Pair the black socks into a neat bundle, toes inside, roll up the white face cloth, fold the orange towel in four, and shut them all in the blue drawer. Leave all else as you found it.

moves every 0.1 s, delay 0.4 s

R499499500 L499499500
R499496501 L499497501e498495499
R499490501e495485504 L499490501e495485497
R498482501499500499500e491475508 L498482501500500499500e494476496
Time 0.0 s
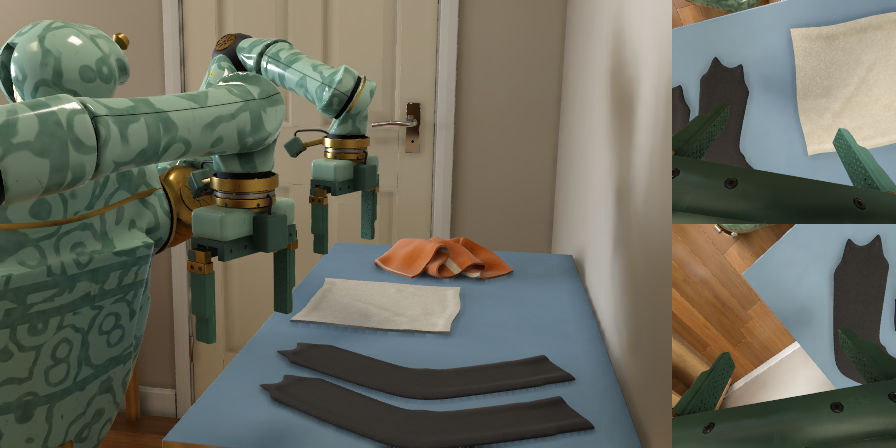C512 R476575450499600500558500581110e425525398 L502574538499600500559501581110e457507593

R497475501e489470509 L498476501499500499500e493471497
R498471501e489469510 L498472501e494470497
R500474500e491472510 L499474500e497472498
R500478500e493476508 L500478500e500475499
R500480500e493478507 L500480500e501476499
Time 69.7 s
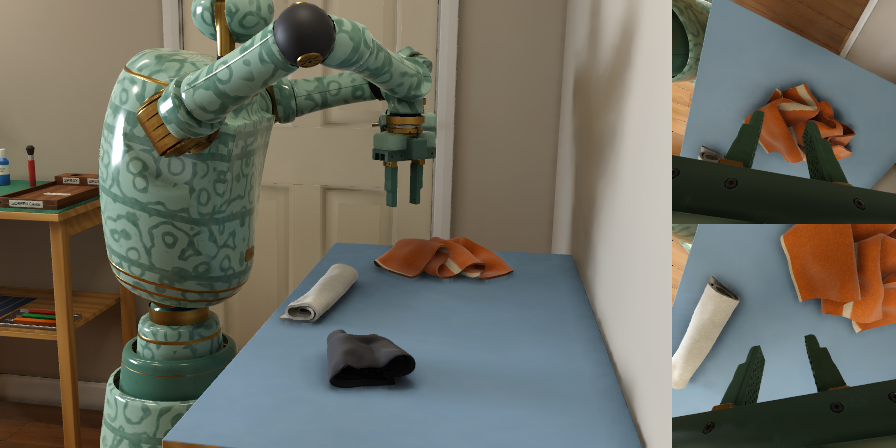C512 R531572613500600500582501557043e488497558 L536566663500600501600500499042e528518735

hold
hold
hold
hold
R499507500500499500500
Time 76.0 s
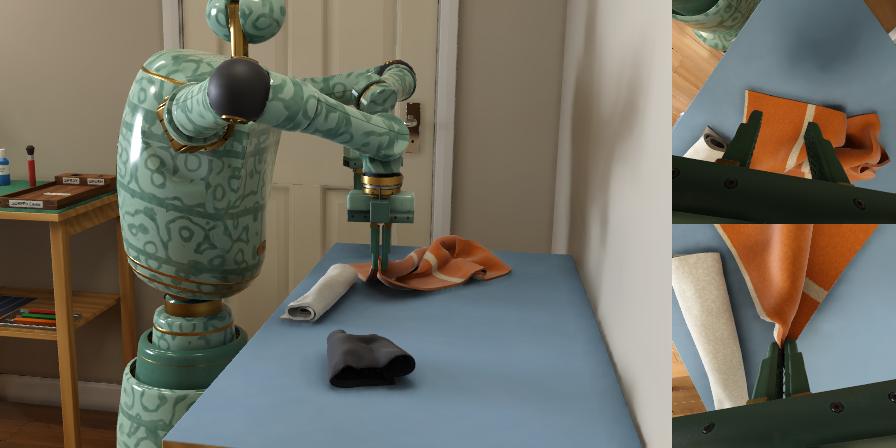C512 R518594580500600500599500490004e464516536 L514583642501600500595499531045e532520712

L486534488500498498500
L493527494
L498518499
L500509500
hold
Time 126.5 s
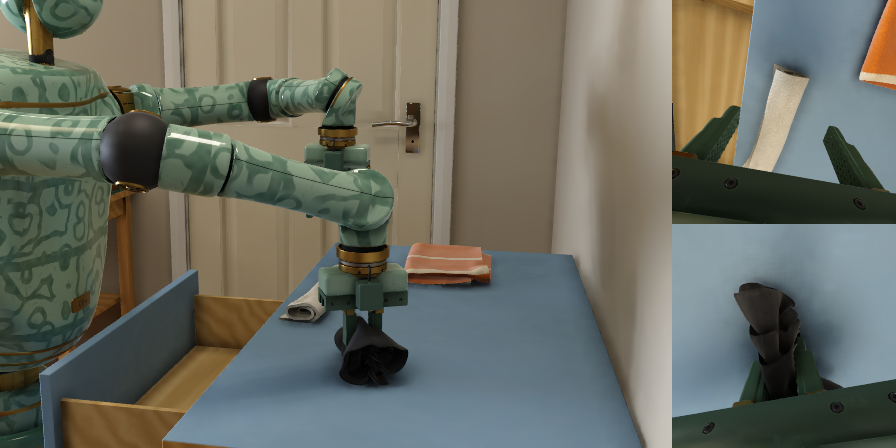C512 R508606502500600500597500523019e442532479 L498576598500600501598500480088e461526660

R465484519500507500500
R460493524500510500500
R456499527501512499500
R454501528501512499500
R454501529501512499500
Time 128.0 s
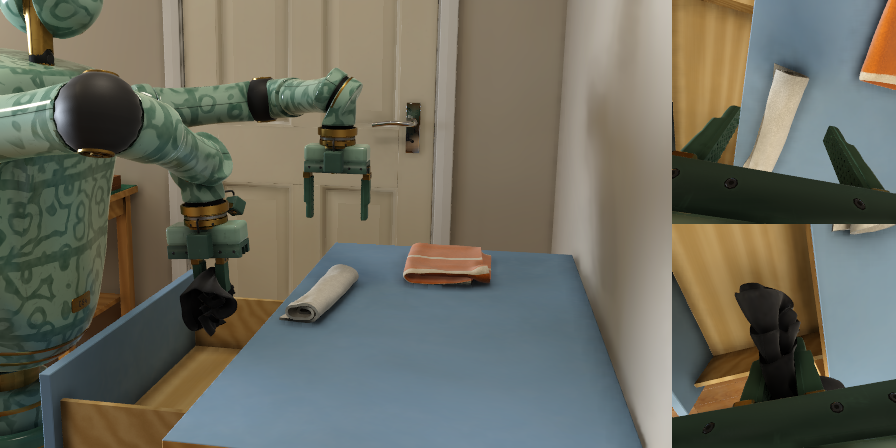C512 R451602534507600498598493481019e435523468 L498576598500600501598500480088e461526660

R497545500
R499544500
R500543499
R501543499
R500542499
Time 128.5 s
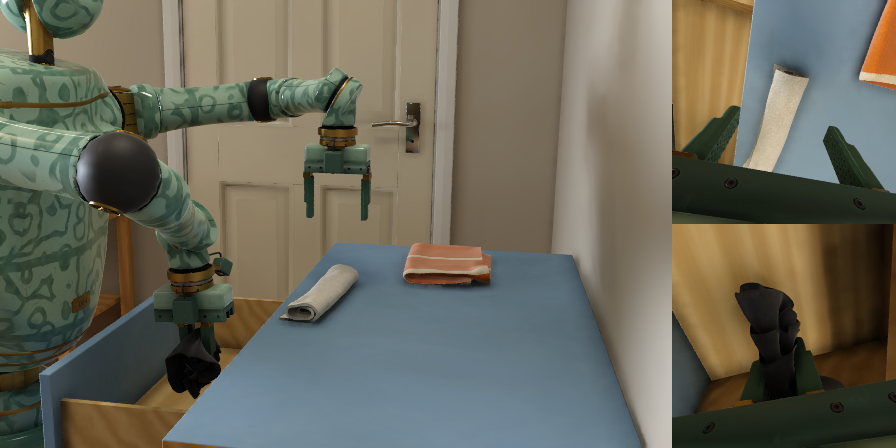C512 R447628536506600498598494481019e438540472 L499576598500600501598500480088e461526660

R500527500
R500509500
hold
hold
hold
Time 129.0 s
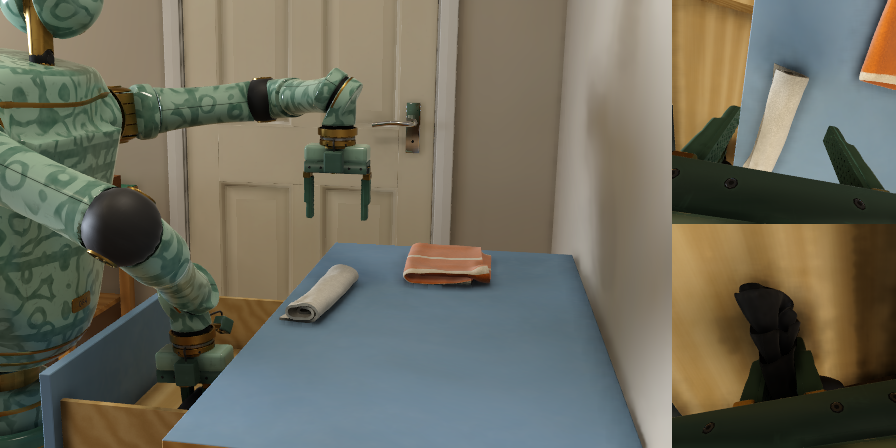C512 R447650536506600499598494481019e436555475 L499576598500600501598500480088e461526660

R500500500
R500502500500502500500
R499504500
R500505500
R500505500
R500505500
R499505500
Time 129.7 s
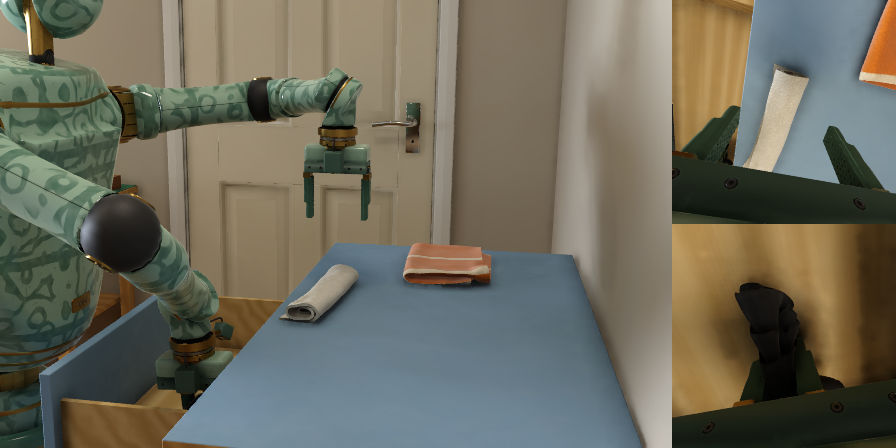C512 R447650536506600499598493480019e436556475 L498576598500600501598500480088e461526660

R499498500
hold
hold
R500500500
hold
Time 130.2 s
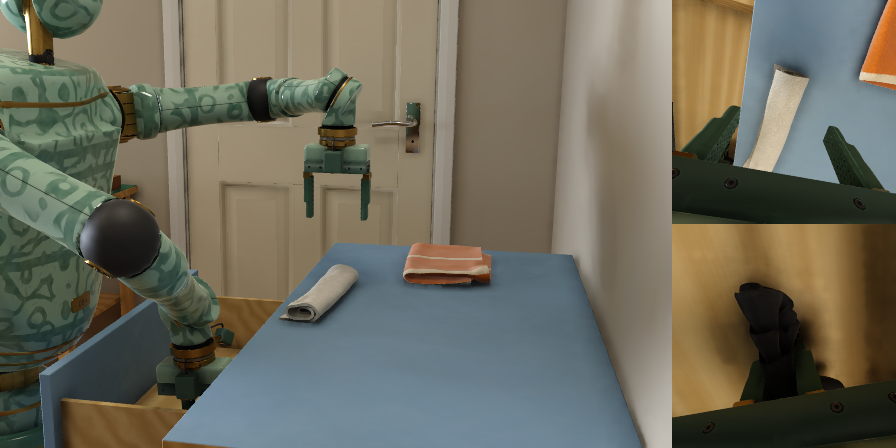C512 R447652536507600499598493480019e436557476 L498576598500600501598500480088e461526660

hold
R500498500500501499513
R500497500500500500540
R500497500500500500532
R499494500500500500512
R497479500
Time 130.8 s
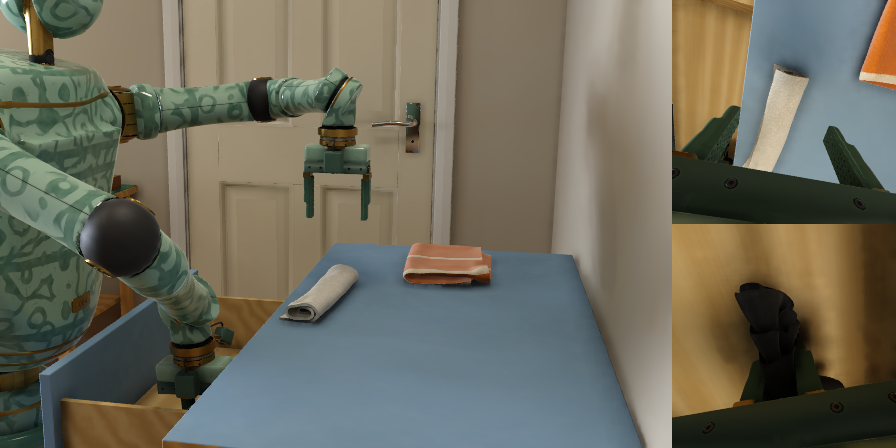C512 R447652536507600499598493480032e436557476 L499576598500600501598500480088e461526660

R496463501
R496454502
R497450503
R499449505500500502500
R501449506500500503503
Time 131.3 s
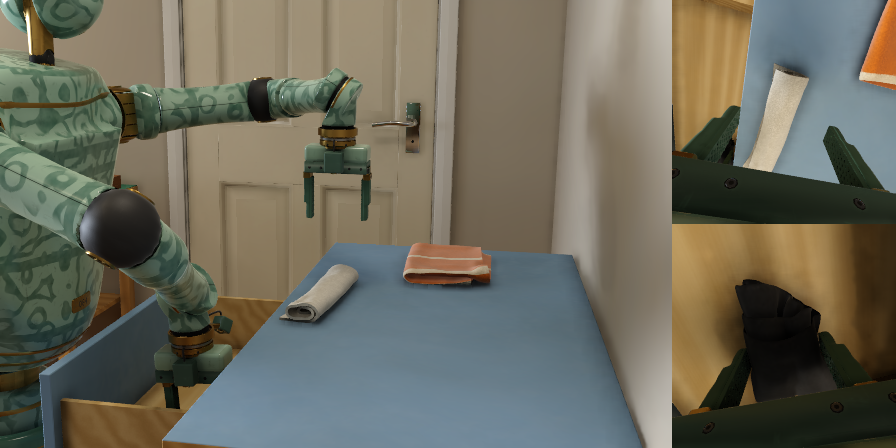C512 R446643536507600499598493480071e437551474 L499576598500600501598500480088e461526660

R503449507500500503500
R506450508501500504500
R512455510 L499500500
R519461512500499502505 L499501500
R528468515500499502500 L499503500
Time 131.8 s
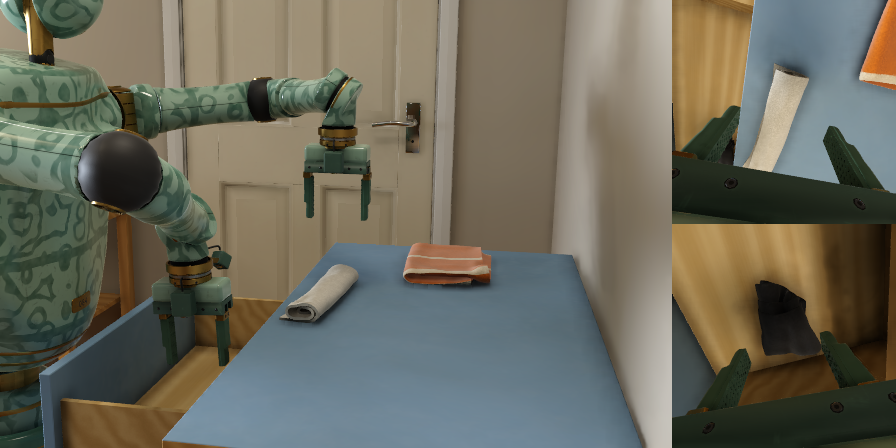C512 R446615538504600499598496480074e438533471 L499576598500600501598500480088e461526660

R536473517500500501503 L499504501
R541476518 L498504500
R543478518500500500505 L498504500
R543479518 L498504500499500500500
R543479518500500499504 L498504500499500500503
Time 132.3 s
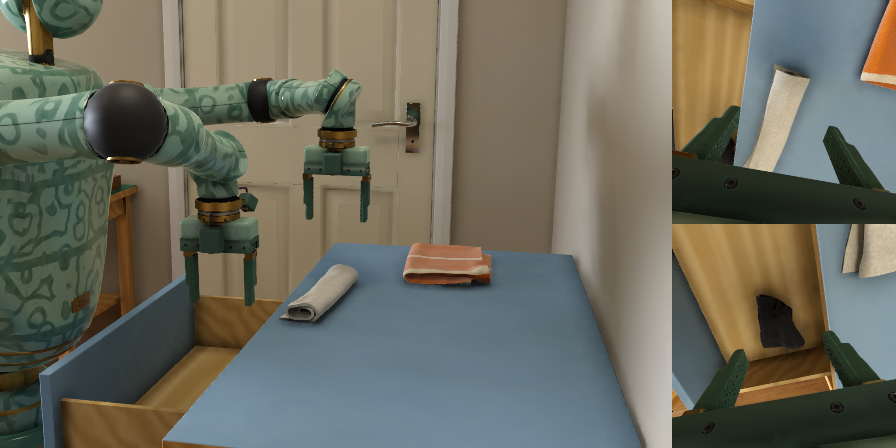C512 R459596545500600500598500480082e440522477 L498577598500600501598501480088e461527660

R543478519 L498504500
R539480517 L498504500
R524487510
hold
L499499500
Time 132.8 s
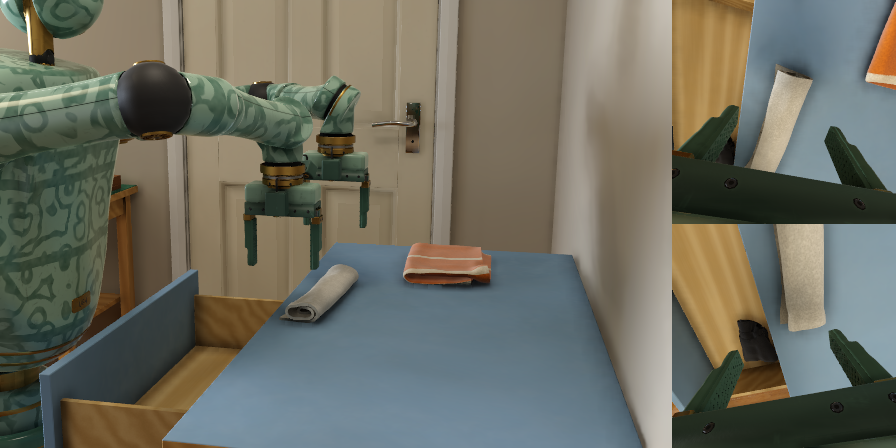C512 R483584555499600500598500480091e444517495 L497580598500600500598500480091e461529661

R500500500
hold
hold
R498522503500504500500 L503522502500503500500
R497543506500507500500 L505543505500507500500
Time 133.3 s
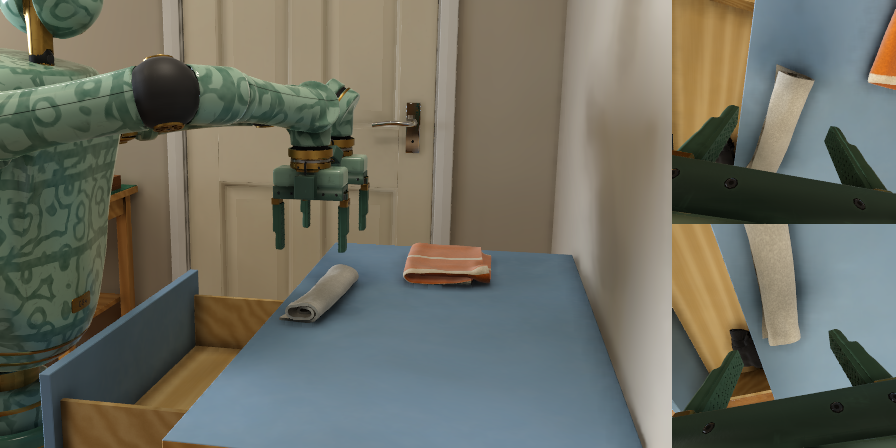C512 R489581558500600500598500480091e445516501 L497580598500600500598500480091e461529661

R498550507500506500500 L506550506500507500500
R498543505500504500495 L504543504500505499494
R498533502 L501534502
R499525501500501499460 L499526501500500500460
R500515501500500499460 L499516499500500500460
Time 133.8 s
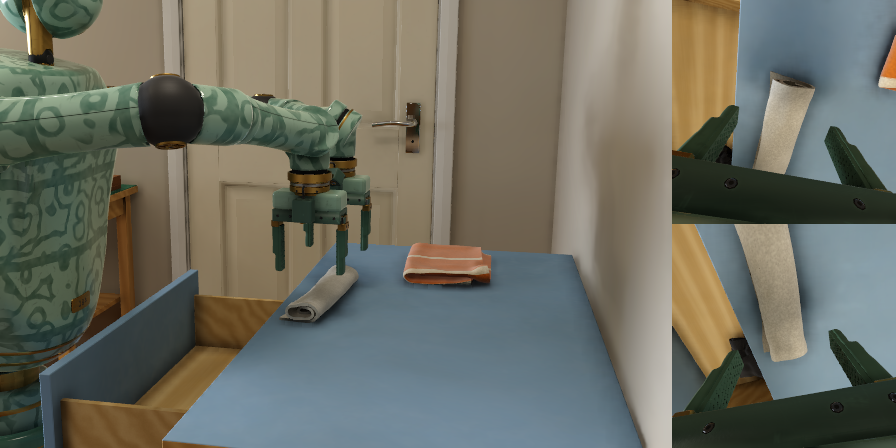C512 R488596560500600500596500473091e446525503 L499595600499600500596501473091e461538662

R500507501500500500487 L499507499500500499487
L499501499
L499500500500500500500
hold
R499500500500500499490 L500500500500500500490
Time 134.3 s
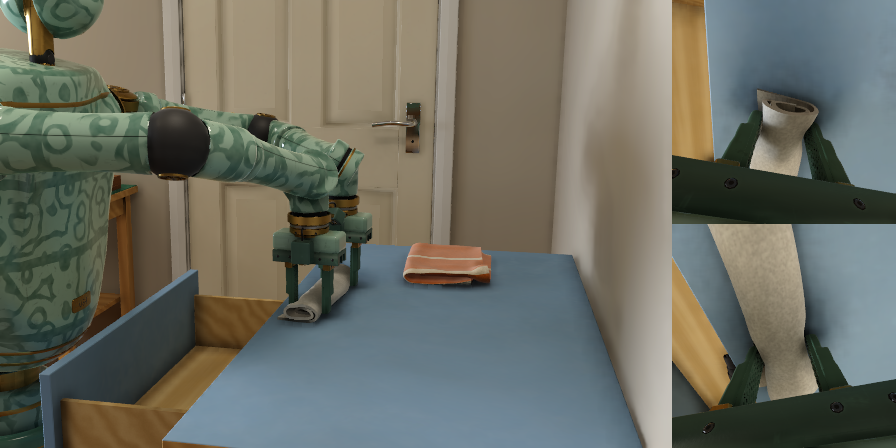C512 R488608561500600499596500471043e447532505 L500607600500600500596500471042e460545661

R499500501500500499490 L500500499500500500490
R500500501500500500490 L499500499500500500490
R500500501501500500490
R500500500500500500496 L500500500500500500491
R500500499500500500500 L500500500500500500497
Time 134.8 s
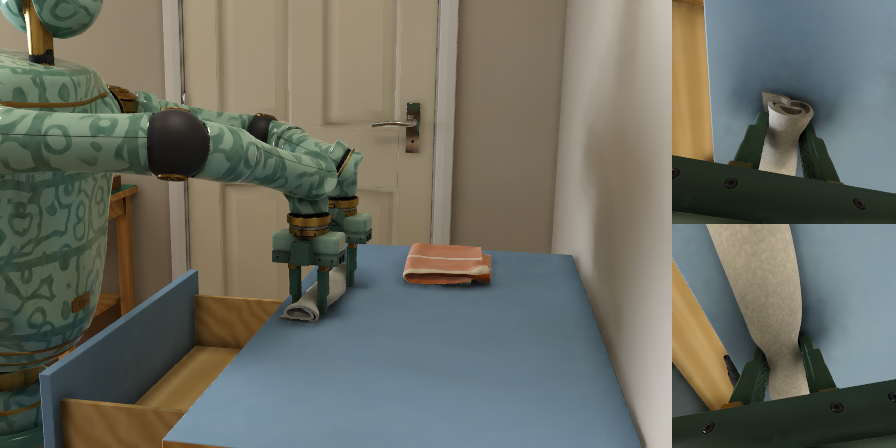C512 R488608561501600499596499471033e447532505 L500607600500600500596500471032e460545661

hold
hold
hold
hold
R500500500500500500490 L500500500500500500490
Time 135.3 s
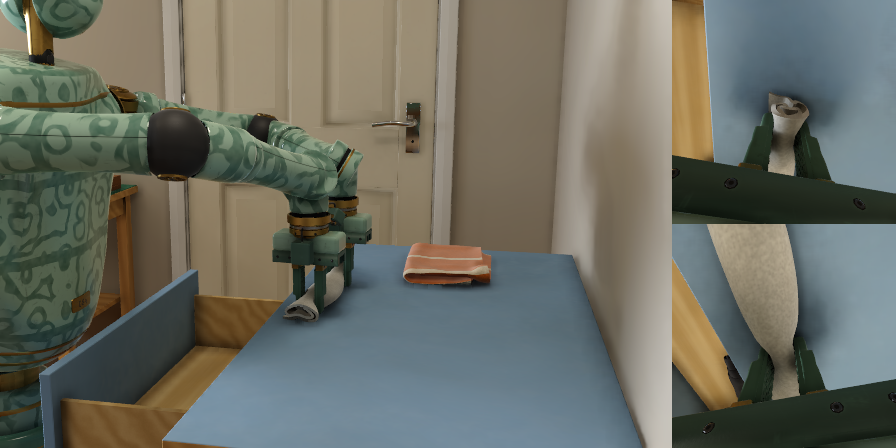C512 R488608562501600500596499471021e447532504 L499607600500600500596500471022e460545661

R500500500500500500490 L500500500500500500490
R499500500500500500492 L500500500500500500492
R499500500500500500492 L500500500500500500492
R500500500500500500493 L500500500500500500492
R500500500500500500493 L499500500500500499492
R499500500500500500493 L500500500500500499493
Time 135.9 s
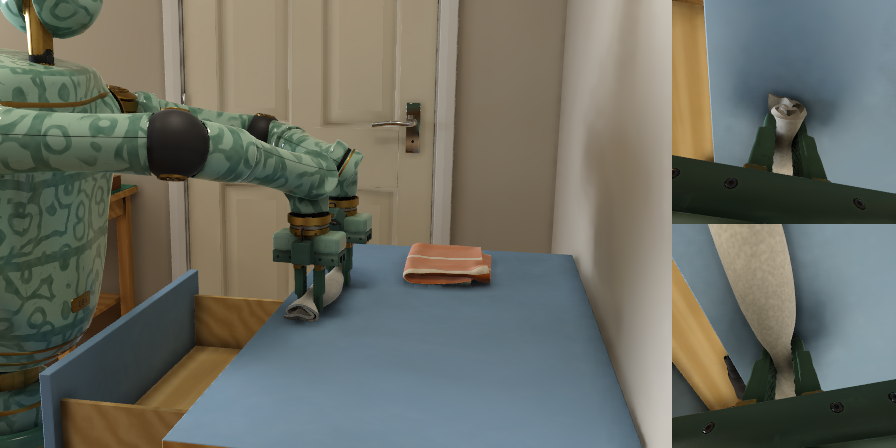C512 R488607562501600500596500471015e447532504 L499607600499600500596501471015e460545660

L500500500
hold
hold
hold
R489484495 L489484495
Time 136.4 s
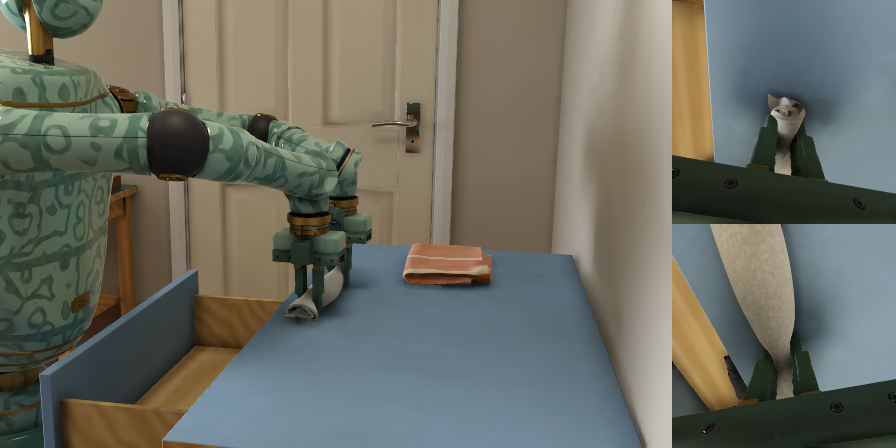C512 R488607562501600500596500471014e447532504 L499607599500600500596500471014e460545660

R478470491 L477469489
R470470485500500501500 L469469484500499500500
R467480481500499503500 L467480480500498502500
R466492477500498504500 L465492476501498503500
R465500474500498504500 L462500473501498503500
R463504472501498504500 L460504471500498503500
R462506472501498504500 L460505471500498504500
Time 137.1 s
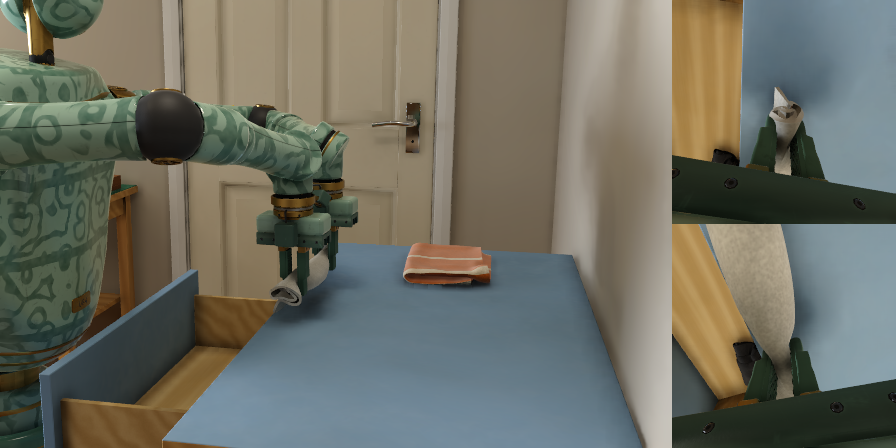C512 R478597557501600500596500472014e445524492 L489597595500600500596500472014e461538661

R461507471501498504500 L461505471501498504500
R462506471500498504500 L461506471501498503500
R462506471500498505500 L460506471500497503500
R462506472501498505500 L460506472500497504500
R461506471501497504500 L460506472500498504500
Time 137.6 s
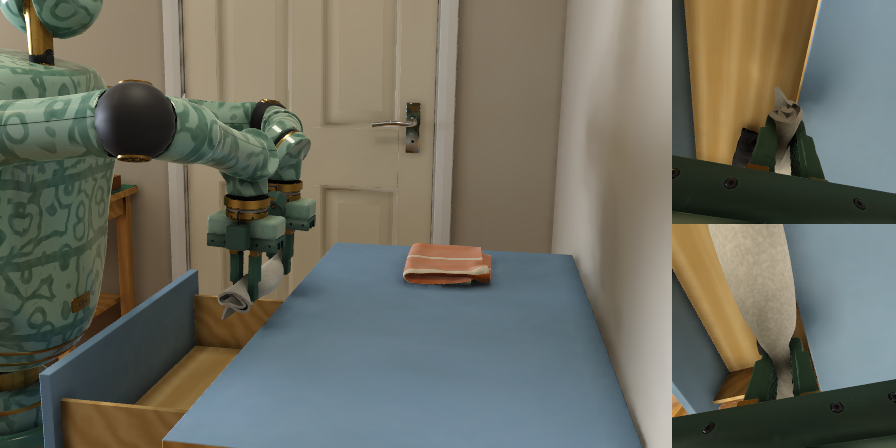C512 R459599543495600502597505475014e439523473 L469598580494600502597507475014e465537650

R464506473500497504500 L463505474501498503500
R477503484500499503500 L477503484
R492501495 L492501495
R499500500
hold
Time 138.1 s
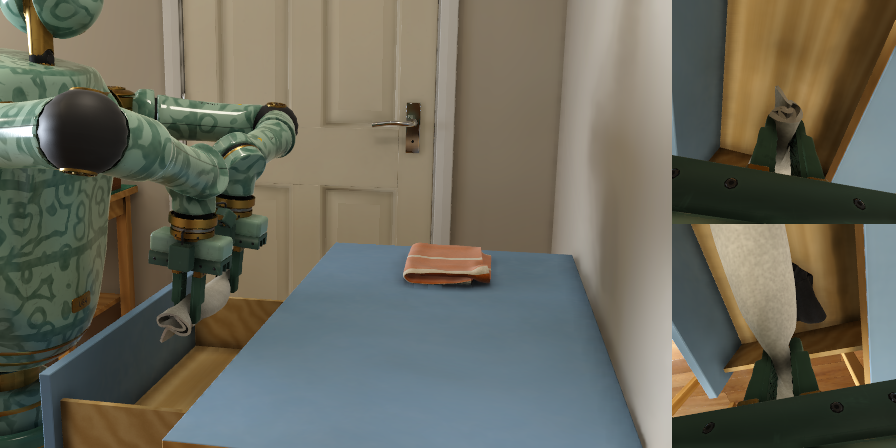C512 R439602527489599503597512479014e428525457 L447601565488599503597513479014e469538633

L500499499500499501500
R499500500 L499500500
R491511504501499503500 L491511504500500502500
R480526508501499506500 L480526508501500504500
R474534511501500507500 L474535511501499506500
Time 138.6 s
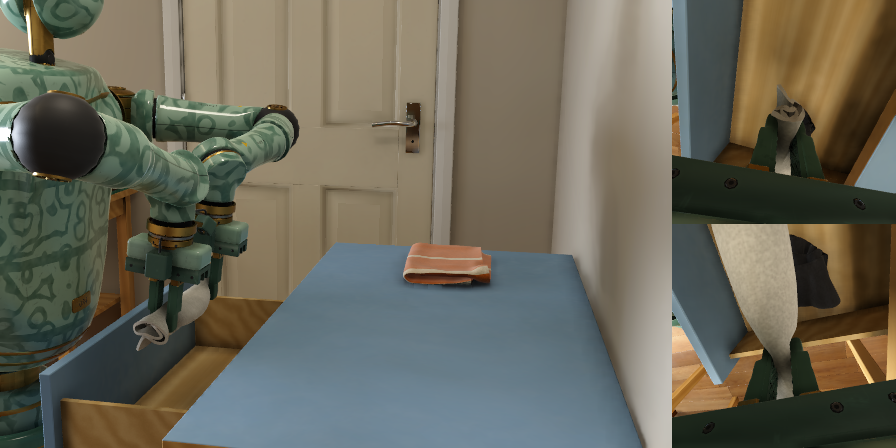C512 R436602524487599503597513480014e427525455 L444602563487599503597514480014e469539631

R472536511502500507500 L472536512501499507500
R474536510502500506500 L474536511501500506500e491534505
R477536508501500505500 L477537509501500505500e490534504
R482535506501500504500 L482536506501500504500e489530503
R487534504 L487534504e489526502
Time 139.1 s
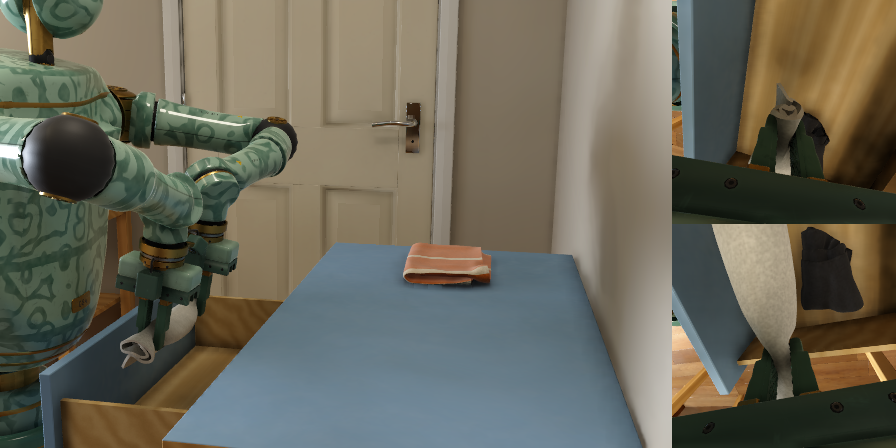C512 R427614528479598504596521481014e430536458 L435613566479598504596521481013e467550633

R490533502 L490533503e489524501
R491533501 L491534503e489524501
R494532501 L494532502e488522501
R496530501 L496529502
R498525500 L498525501
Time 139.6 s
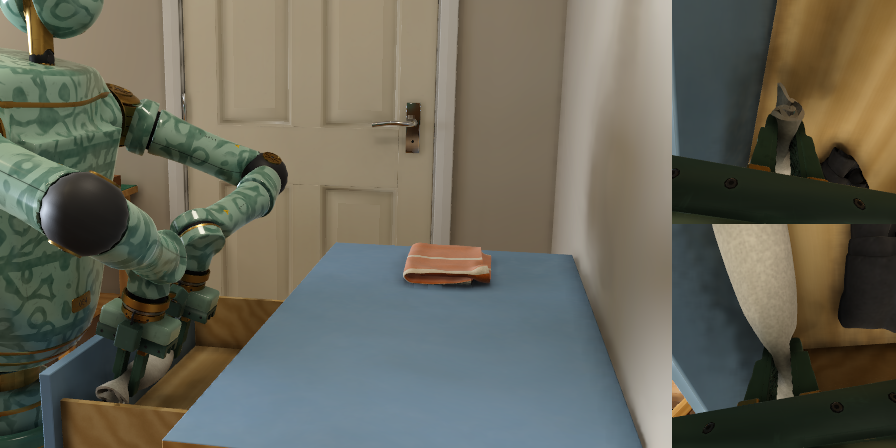C512 R417634531472596505594528481014e430551462 L425633569473596506594528481013e462566634

R502521500 L501522501
R503513499 L503514500
hold
R499500500
hold
